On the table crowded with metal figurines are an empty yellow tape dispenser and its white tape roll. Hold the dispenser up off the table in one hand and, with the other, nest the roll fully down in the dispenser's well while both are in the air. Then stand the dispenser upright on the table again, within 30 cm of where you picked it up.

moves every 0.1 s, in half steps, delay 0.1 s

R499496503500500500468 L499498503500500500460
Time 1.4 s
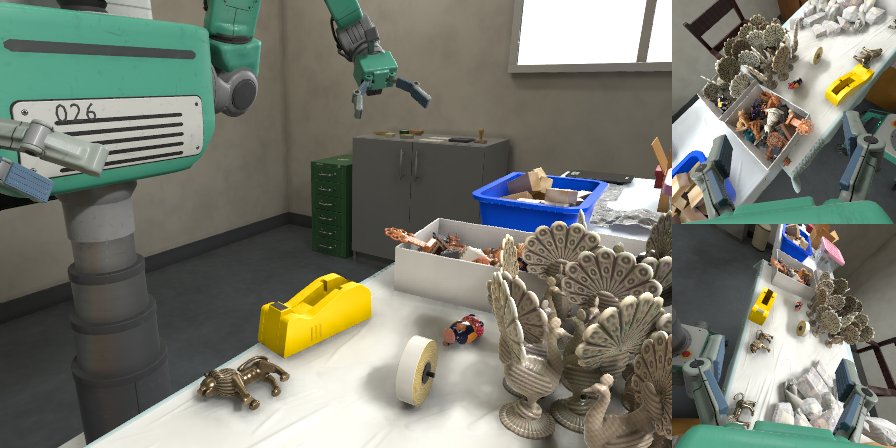C517 R442523353568553551571469437116e325493302 L528514479529564429405512473116e468419478

R506500506 L498502497500502500460
R514508513499502503500 L498506485503504501460
R532518523500502507500 L498514464503508501500
R548526532499504510500 L497522442505514501460
R564536544500504512500 L496530421508518502465e498524441
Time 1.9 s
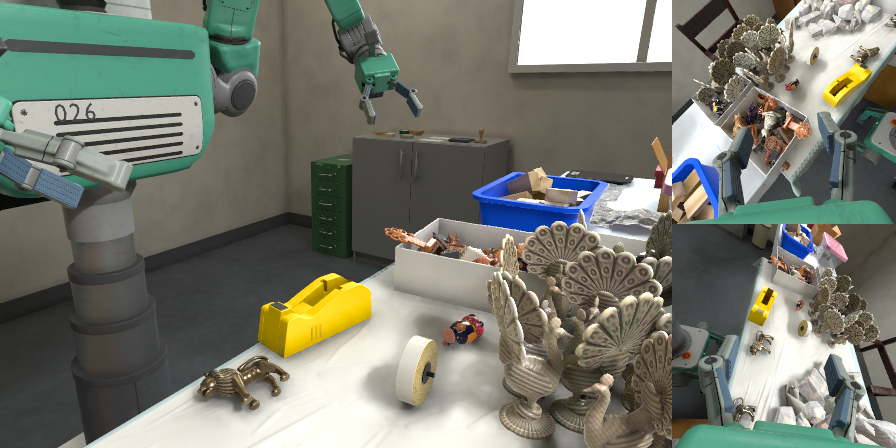C517 R449526357566556550572473436084e335482300 L527518471524566429403512479061e468421473

R575542554501506513500 L497534407510522501500e495526436
R579544556499506514500 L497534403508524502500e497514467
R578540559499506514500 L498534404508522502500e503500501
R572540565499506514500 L500532408508522502500e513496515
R570542570499506514500e670422598 L501534405508524502500e525504507
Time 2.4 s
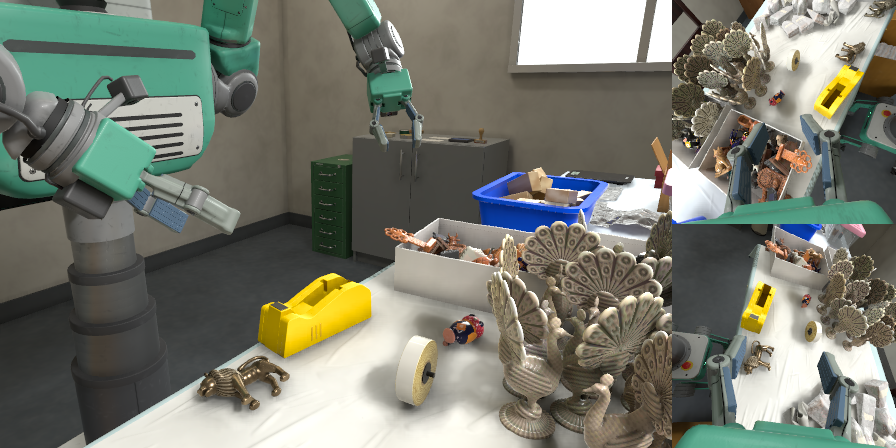C517 R469538372560564548572483433084e379450312 L527527445508573432401511500042e469424466

R568546574499506514500e655462593 L500538401510524501500e534514494
R562552575501506513500e636490583 L501540398510524501500e542520489
R552554578501506513500e624506583 L501542398510524501500e549528485
R541558583499506514500e614514586 L502544400508524502500e552538475
R529562583499506514500e602522584 L503546401508524502500e551546464
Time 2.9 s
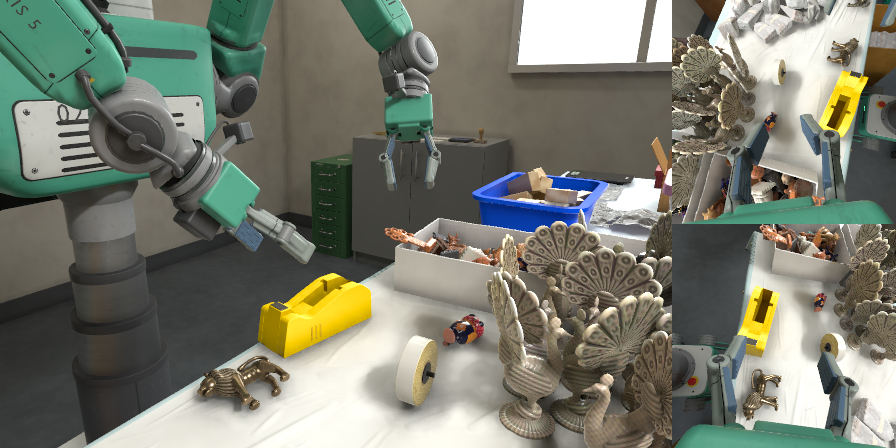C517 R484553392553572545571493429084e415446336 L527539418492579439403508523042e479430462

R516568576501506513500e591532577 L501548402510524501500e550552459
R507566565502506511500e575538565 L500550403510524501500e550558459
R500556548501504509500 L500554403509524499500e549566458
R496540533 L500556408509522499500e546574452
R496522516 L498558413509520499500e545578453
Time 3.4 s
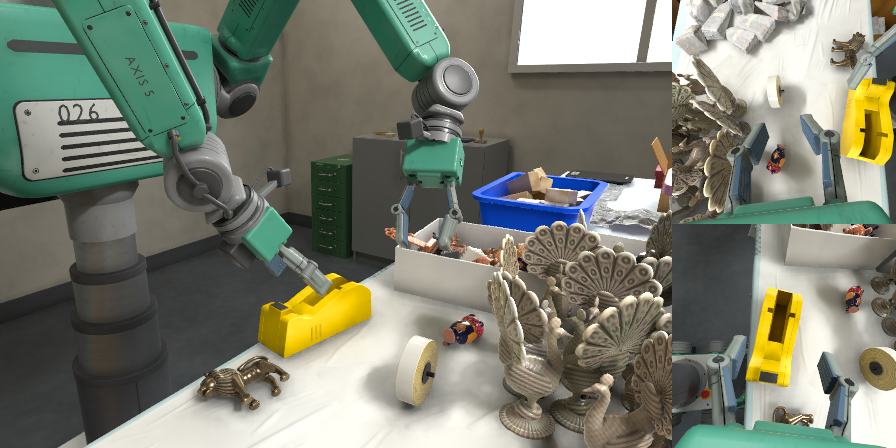C517 R487569407547577544568500427084e433453352 L528554393478584450410503544042e491445451

R494508506500502500500 L498554425507518500500e538578457
L497544442504514500500e531566470
L497530463503508501500e524550482
R498496501 L498516480502504499500e515530489
R498498501 L499506494e508518493
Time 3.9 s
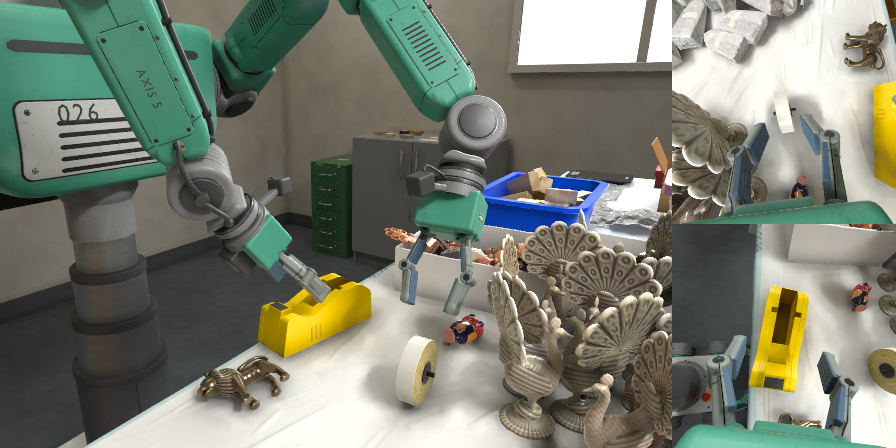C517 R486571408547577543568500426084e434454354 L527565379472586457416499554042e497459444

Le504510495
L498498501
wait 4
R497494502 L497494502
hold
L497494502
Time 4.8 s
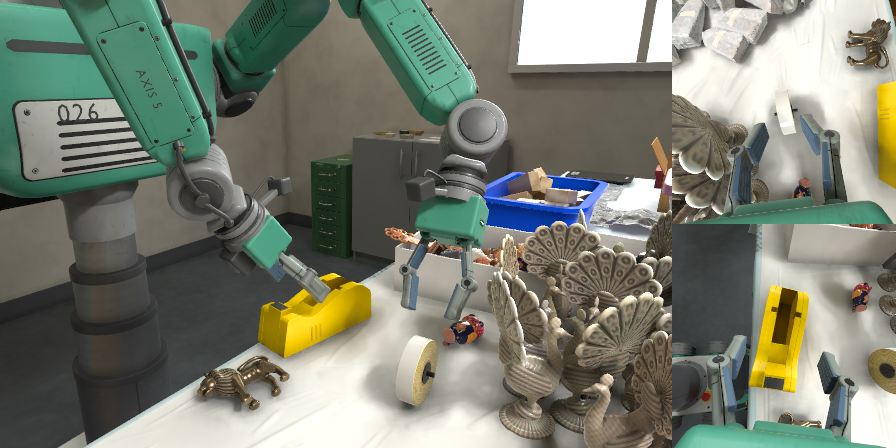C517 R486570408547577543568500426084e434454354 L527565379473586457416500554042e497459444

hold
hold
R502510503 L496510498
R504526507500498500500 L493524495
R506542510e527548491 L490538490
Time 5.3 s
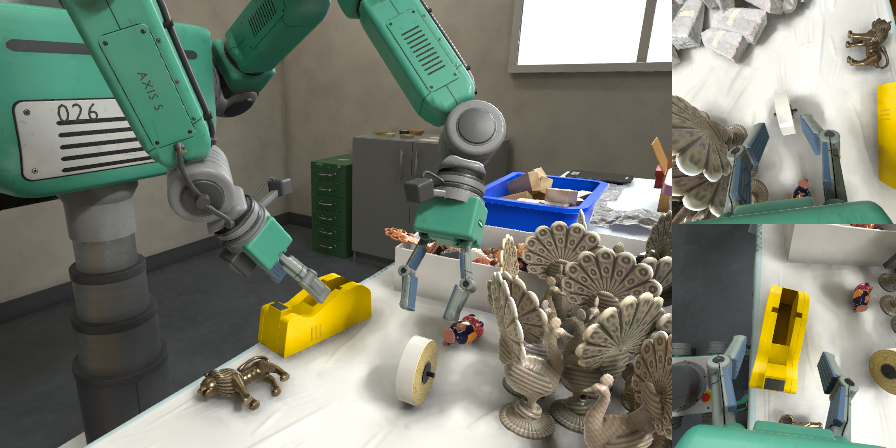C517 R487573409547577543568500427084e435456354 L527568378473586457416500554042e498461443

R510552513e531558494 L490542487500498500500
R510550513 L490534490
R508542509498500501500 L492520493e514524496
R504524507 L496508498e516514504
R500512504500500500500 Le515512505
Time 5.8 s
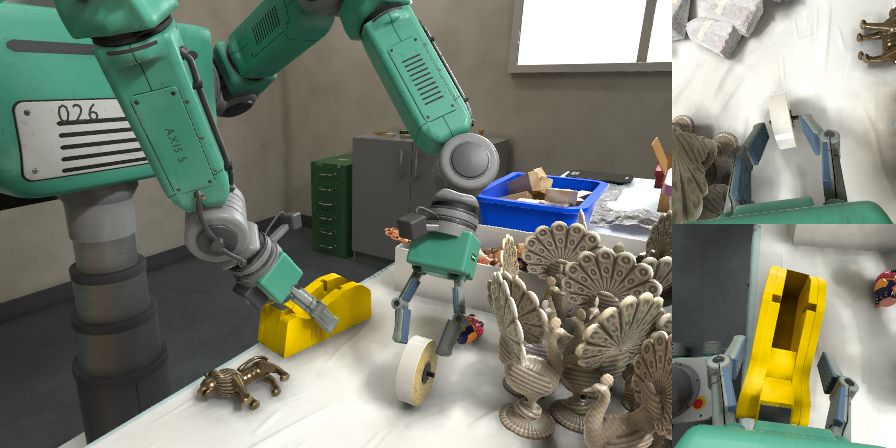C517 R489585411546577543568500427084e442467356 L525576376473586457415500553042e500466442

hold
hold
R498496501
R498498501500500500485 L498496501500500500484
hold
hold
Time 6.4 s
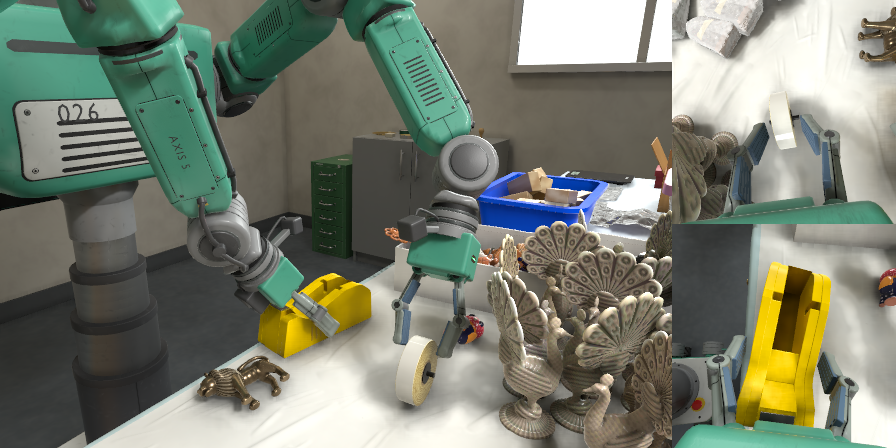C517 R489586412546577543568500427084e442468355 L525576376473586457415500553042e501466443

hold
hold
hold
R498496501500500500494 L496498500500500500496
hold
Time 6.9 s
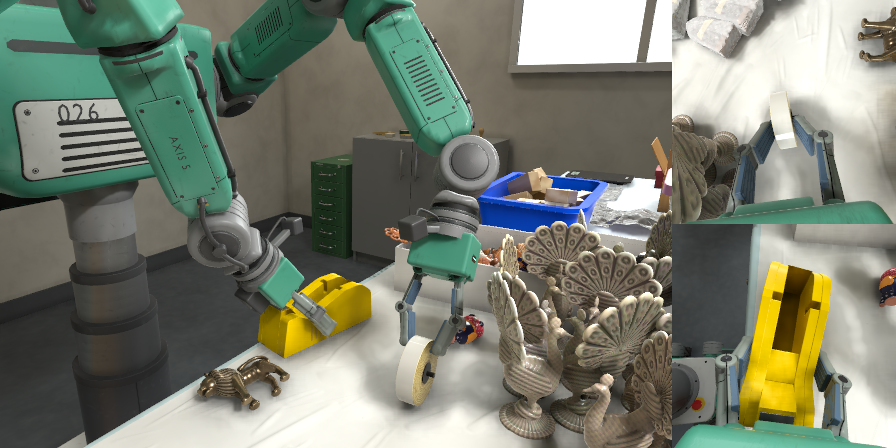C517 R489586412546577543568500427066e442468355 L525576376473586457415500553023e501466443

hold
L498496501
R500498500500500500460 L498496501500500500496
R500498500500500500460
R500498500499500498490
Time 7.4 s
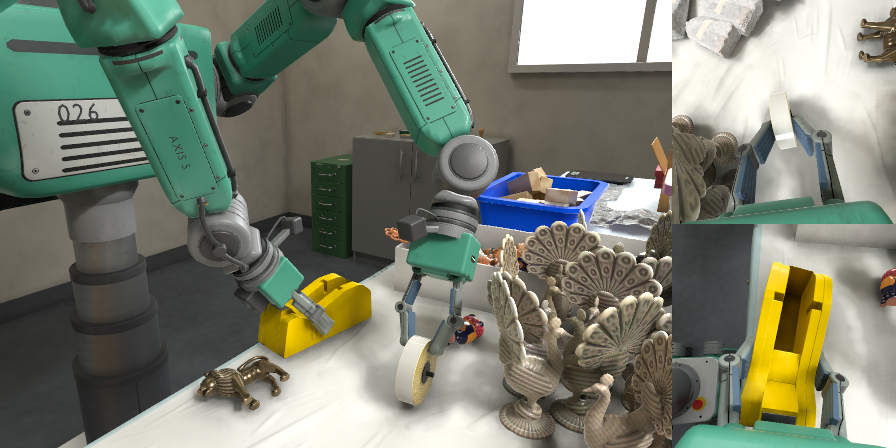C517 R489586412546577544568500427062e442468355 L525576376473586457415500553022e501466443

R500498500499500498490
R500498500500500500490
hold
hold
hold
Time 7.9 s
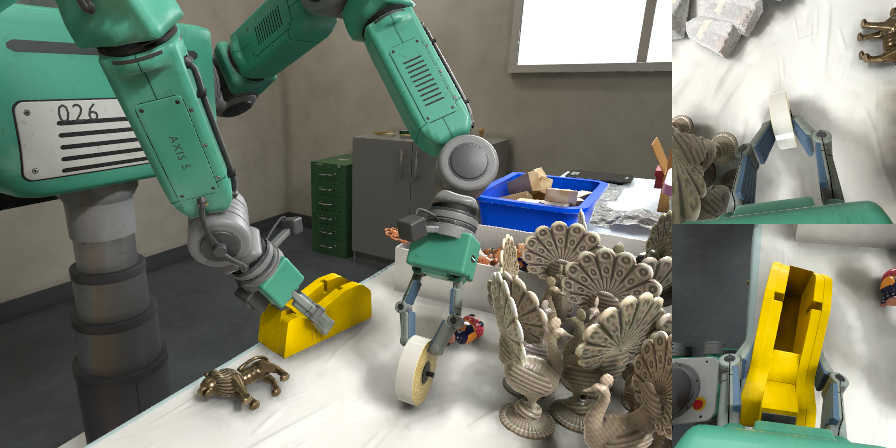C517 R489586412546577544568501427062e442468355 L525576376473586457415500553022e501466443

hold
hold
R500496500 L498492501
R500492500 L498482504
R499484498 L495464512
R499474498 L491444521
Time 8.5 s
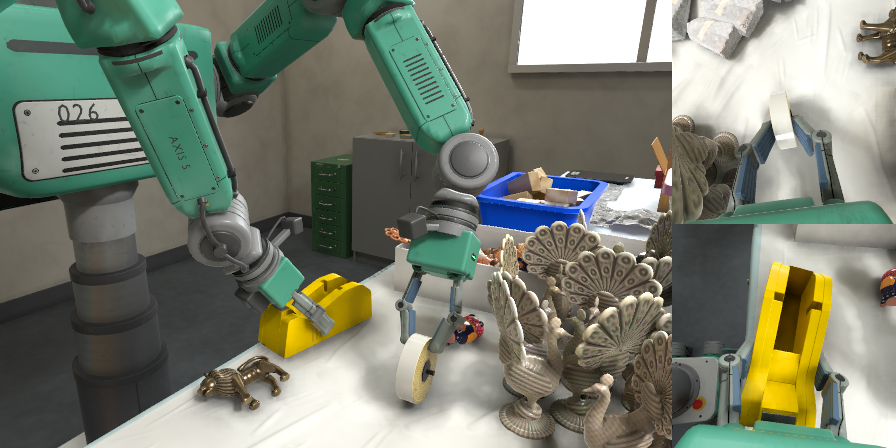C517 R489586411546578544568501427062e442467355 L525574376473586457415500553022e500463444

R498462497 L486426536499502498500
R498452492501496497500 L480416549
R497450483501492497500 L473414562500502500500
R499454475501490497500 L467418572
R503460468502488499500 L464424578503504501500
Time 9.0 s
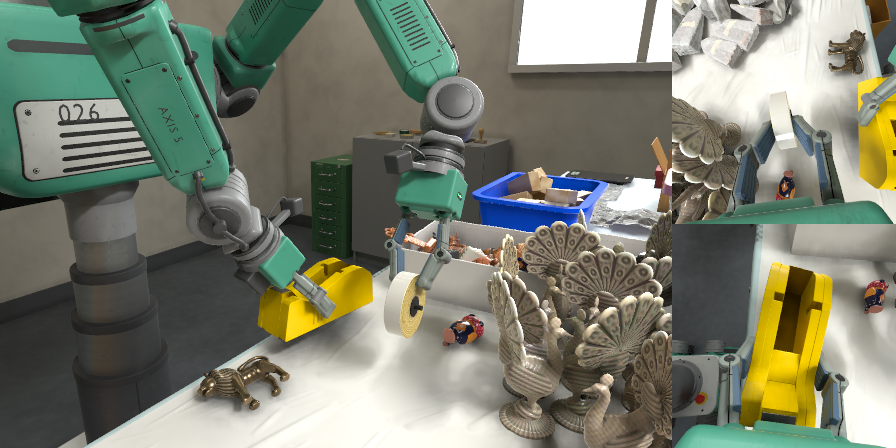C517 R490576409545577545571500430062e436461349 L521555388473586457416501554022e493443456

R504464463502486499500 L458430580
R504470459502484499500 L448442574
R503474457501484497500 L439454563500502500500
R502476460501488497500 L440468544
R501478469502490499500 L445482525e469478511
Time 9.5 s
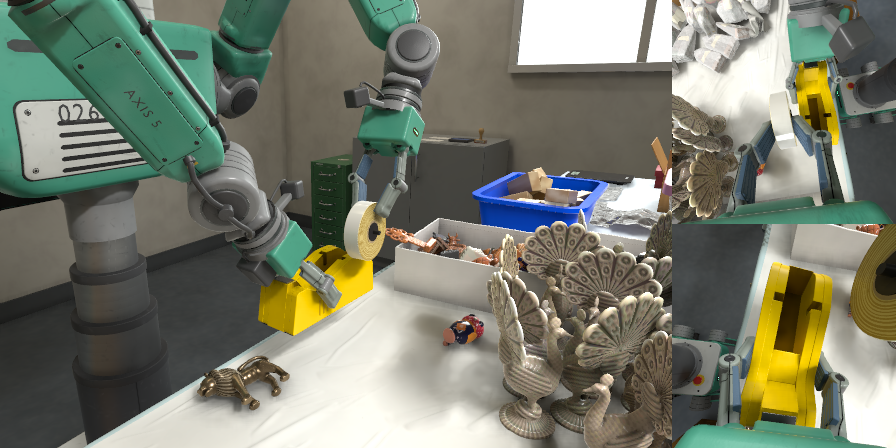C517 R491569398539577551580499440062e426465331 L508540407473586457417501555022e483428471

R500484479500494500500 L458494508501502502500e478492494
R500488488500496500500 L474500499e492502491
L487500498e500504493
R500492500 Le504504495
hold
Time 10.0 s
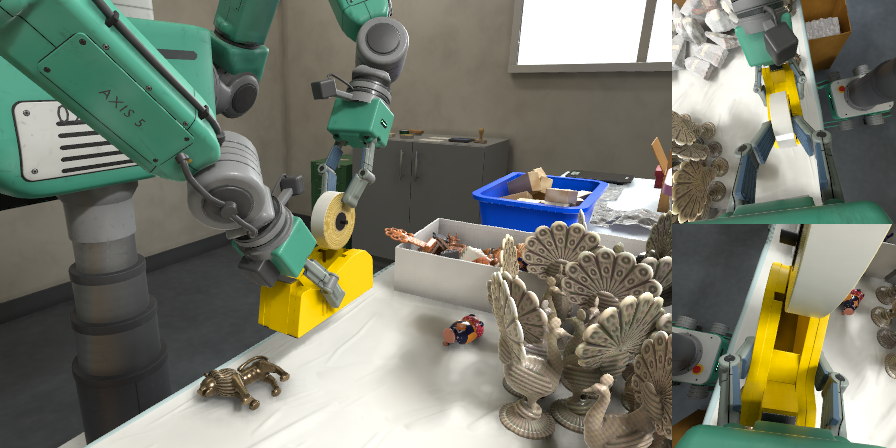C517 R492567394536577553583500444062e424467327 L501539408472586458417500556022e479426471

hold
L497502499
L498510497
L497522495500502500500
L497532495
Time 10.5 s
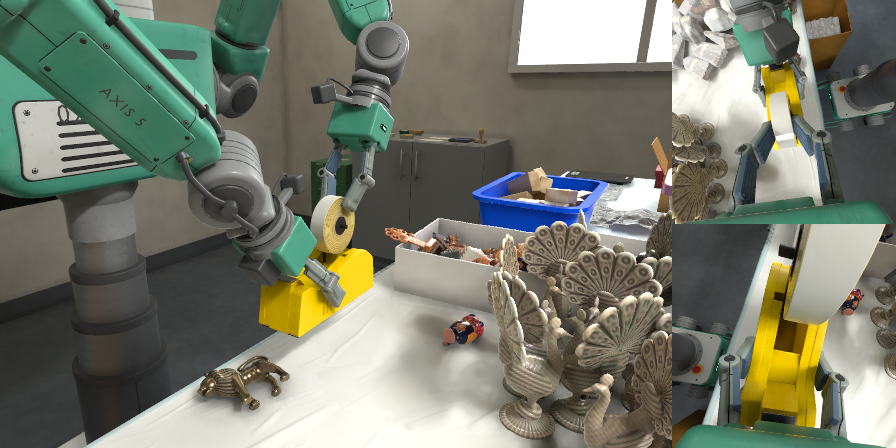C517 R492567394536577552583500444062e424466327 L501542407472586458417500556022e481428469

L496534498
L497530499500500500500
L498524501
L498520501
L499516503
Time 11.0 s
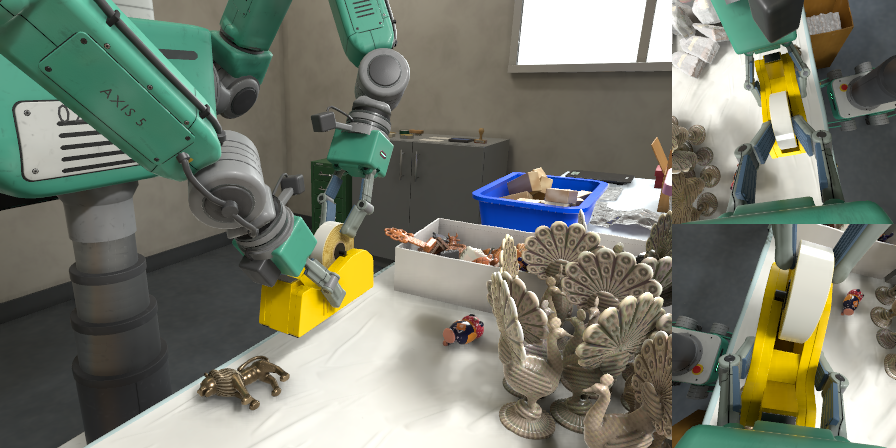C517 R492567394536577552583500444062e424466327 L501550406471587459418500557022e488432467

L498516504
L497512502
L498506501
L498502501
hold
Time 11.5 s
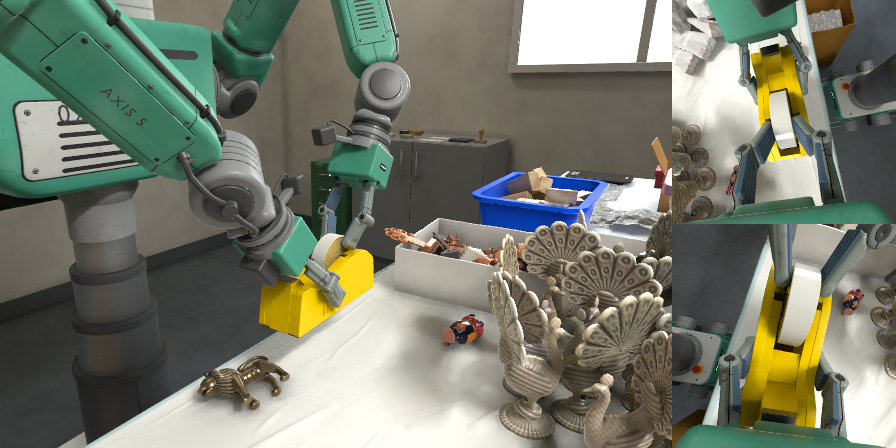C517 R492567394536577552583500444062e424466327 L501554406471586459418500557020e491434467

hold
hold
L497496502500500500518
hold
hold
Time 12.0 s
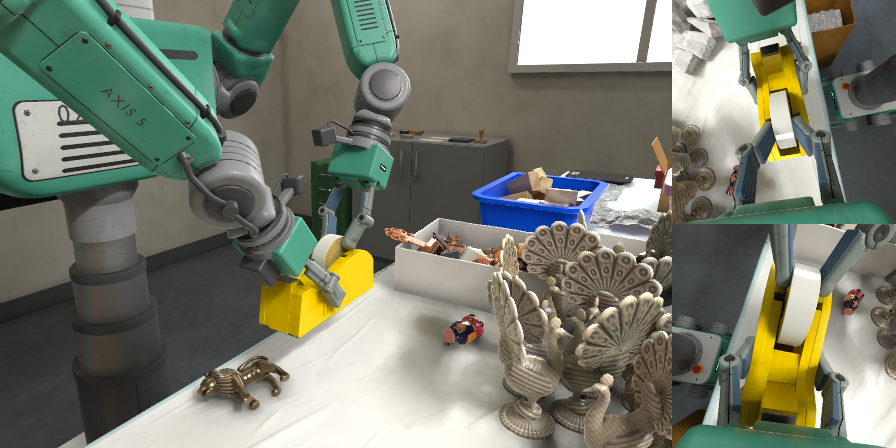C517 R492567394536577552583500444062e424466327 L501554407471586459418500557027e491434467

hold
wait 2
L499494503
L502486508
R497492506502502499500 L508474521
R495490515501504497500 L514462536
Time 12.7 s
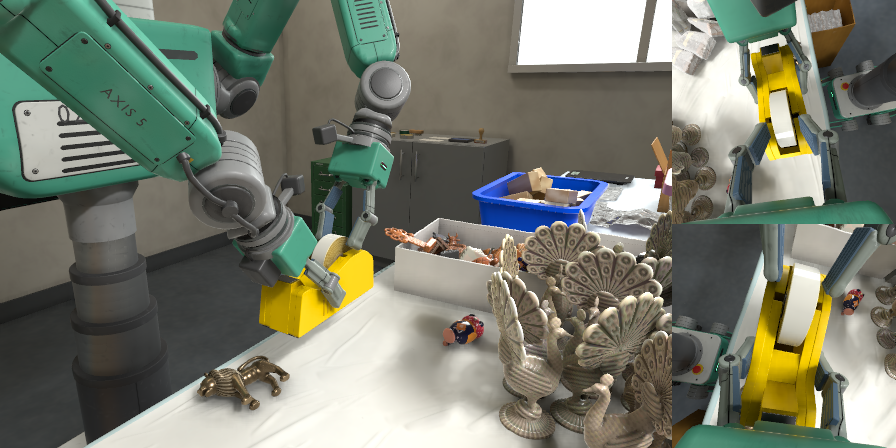C517 R492567394536577552583500444062e424466328 L501552408471586459418500557038e490433468

R492490530501506497500 L523456552
R491494544502512499500 L526454566
R491506553502516499500 L529458574
R491520556500518500500 L528466572
R490536552500518500500e549498585 L523474560
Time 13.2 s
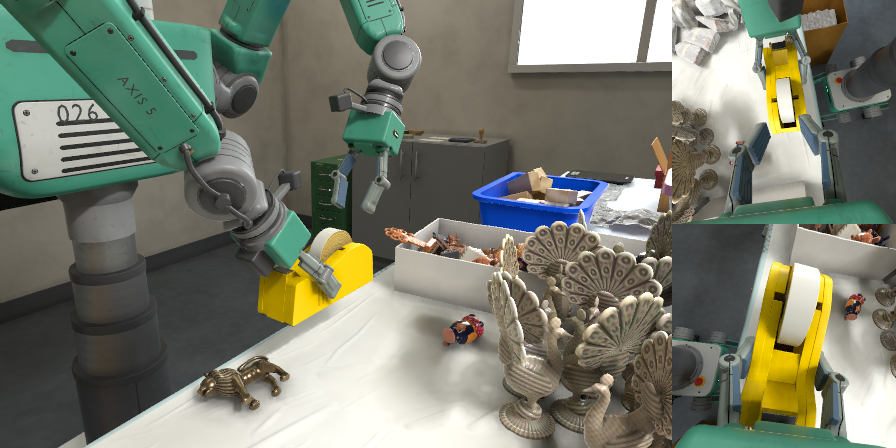C517 R490568404542576549576500435062e432460343 L508542423471586458418500557038e486426481

R491552537502516499500e548518572 L513482543
R494556522502510499500e542538545 L508486526
R494552510502506499500e532542523
R498538504501504497500e522538510
R494524501e513530499
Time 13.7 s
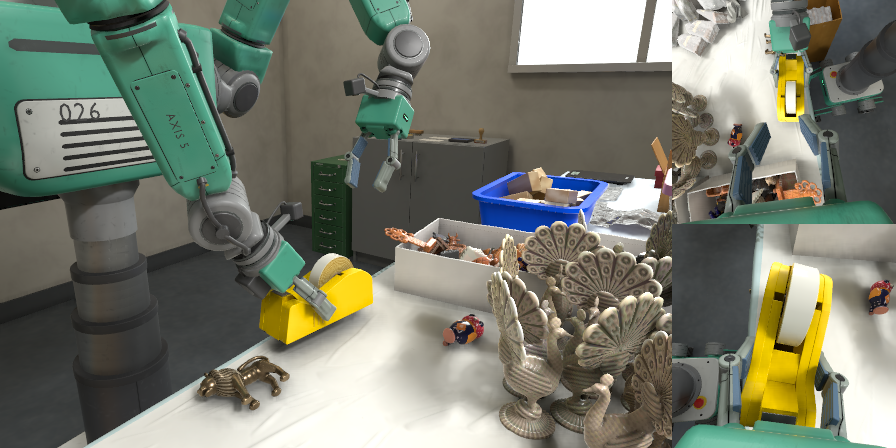C517 R490583412547577544569500428062e442467356 L512539431471586459418500557038e485424485

R495510499e506520494 L496496500
R497502499500500500500e503512494
Re501510495
hold
hold
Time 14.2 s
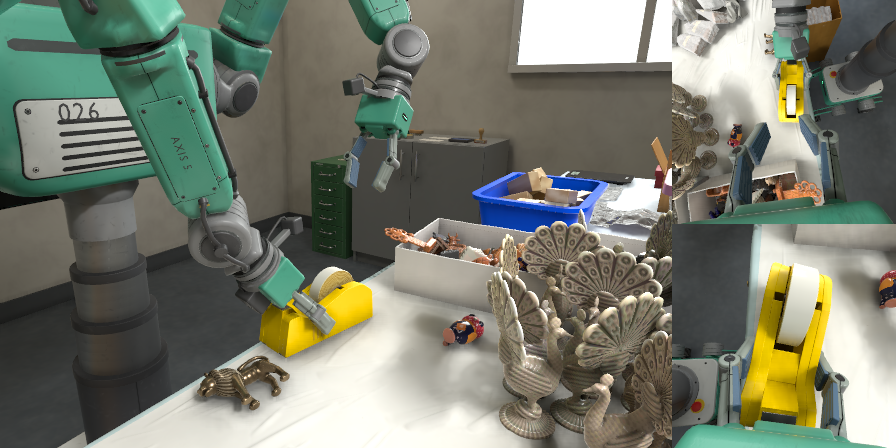C517 R490586412547577544568501427062e442468355 L511539431471586459418500557038e485424485

hold
R497494499502500499500
hold
hold
L497496499
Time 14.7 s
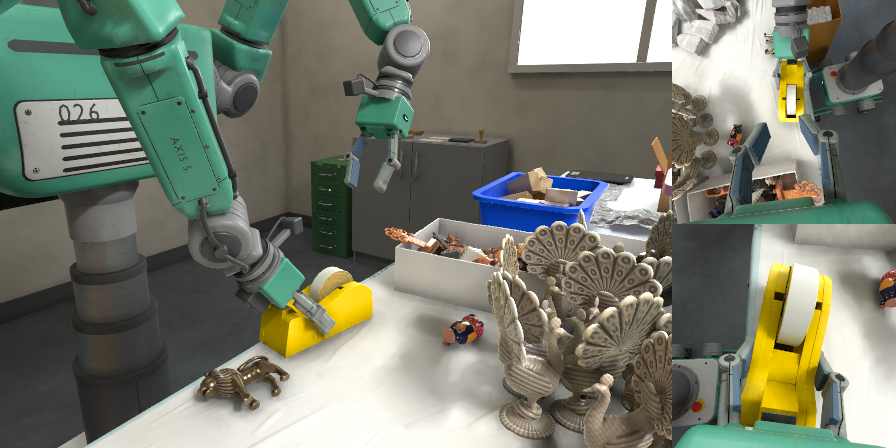C517 R490586412547577544568501427062e442469355 L511539431471586459418500557038e485424485

hold
hold
R497494499
hold
R497494499502500499518
R497496499500500500500
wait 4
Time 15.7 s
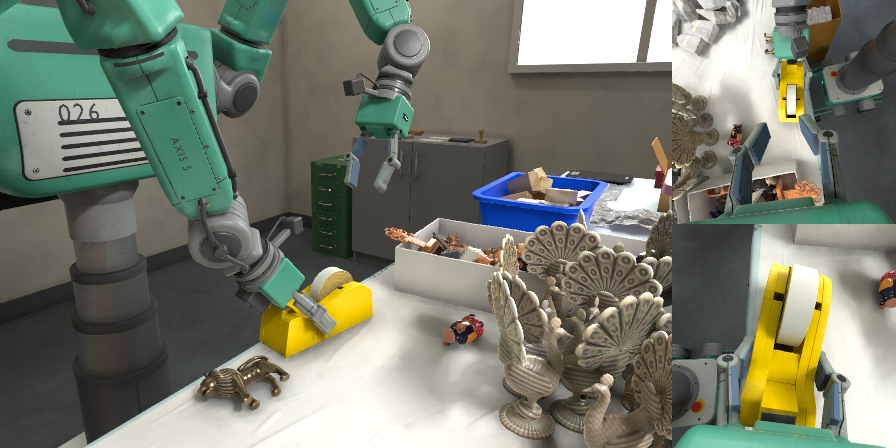C517 R490586412547576544568501427080e442469355 L511539431471586459418500557038e485424485

hold
R495492499
R491482496499500498500
R485460490
R480436486
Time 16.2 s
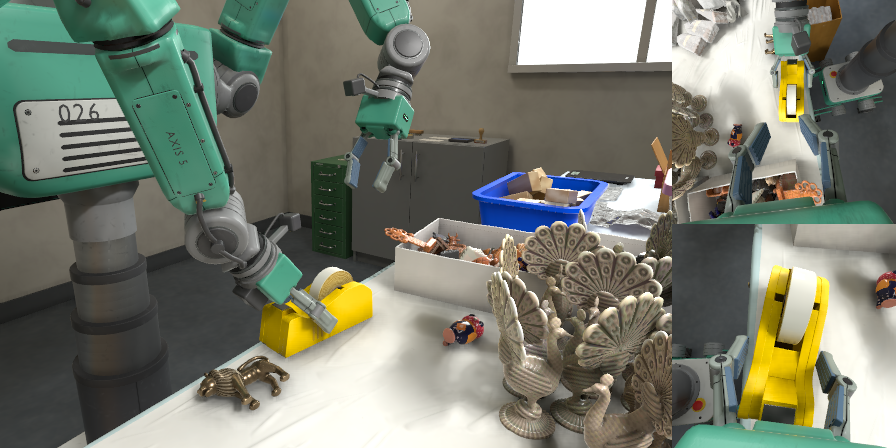C517 R488582411547576544568500427080e440465354 L511539431471586459418500557038e485424485

R478418482
R477410481
R477410481
R476414482
R479430484
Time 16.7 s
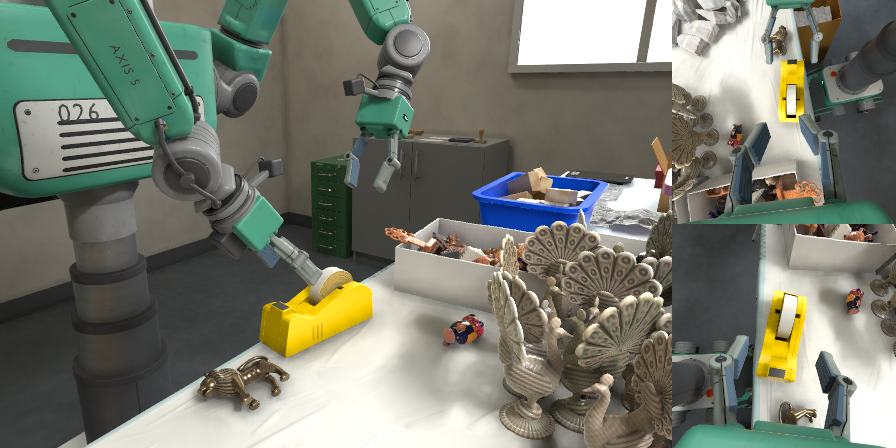C517 R483560406547576544568500427080e425447348 L511539431471586459418500557038e485424485

R487448489
R493472495
R496486498
hold
hold
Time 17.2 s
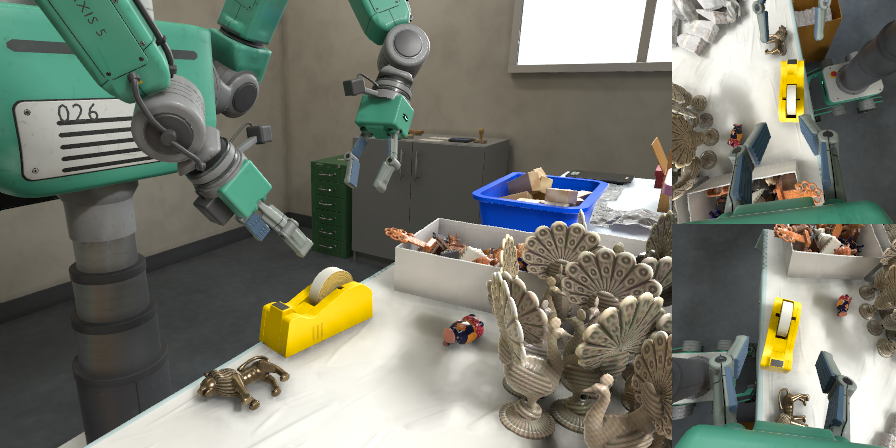C517 R481553404547576544568500427080e419442346 L511539431471586459418500557038e485424485

hold
hold
hold
hold
hold
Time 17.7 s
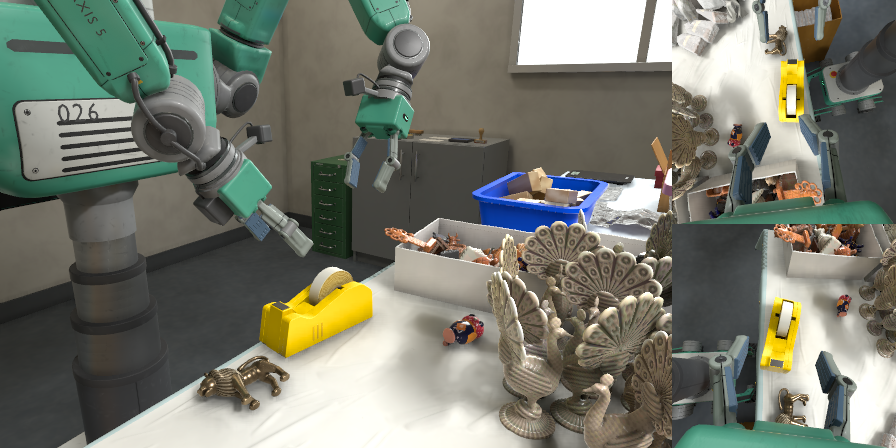C517 R481553404547576544568500427080e419442346 L511539431471586459418500557038e485424485

hold
hold
hold
hold
hold
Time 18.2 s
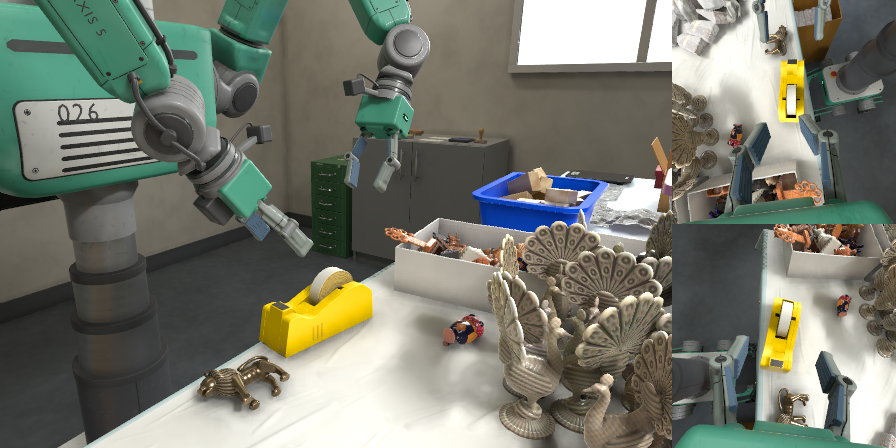C517 R481553404547576544568500427080e419442346 L511539431471586459418500557038e485424485

done
